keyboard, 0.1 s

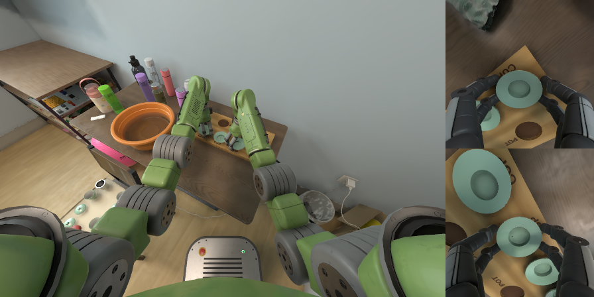R 76 591 472, 0 100 0, -85 0 -52, 69, tips 18 -43 147, 18 42 147, -18 41 147, -18 -41 147. L -98 591 565, 0 100 0, -38 0 93, 68, tips 18 42 147, 18 -42 147, -18 -41 147, -18 40 147. Base. Head 0 53. Camera 1378, 0 80 60, 100 0 0

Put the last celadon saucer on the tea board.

R> z9 middle 0 1 0 ring 0 -1 0 L> z10 middle 0 -2 0 ring 0 1 0
